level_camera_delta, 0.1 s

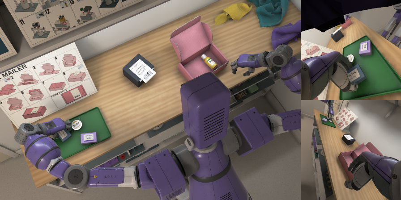R 426 1197 603, 0 100 0, -93 0 37, 31, tips 15 24 124, 23 70 125, 6 70 125, -10 40 67. L -404 1343 353, 0 100 0, -76 0 -65, 45, tips 15 -17 124, 23 -78 125, 6 -78 125, -10 -40 64. Base. Camera 1367, 1 93 36, 100 -1 0

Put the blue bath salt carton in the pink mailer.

R500500500500500500501t500500500m500500500r500500500 L500497500500500500484t501480496i499511498m500511497r500500497 B500500500
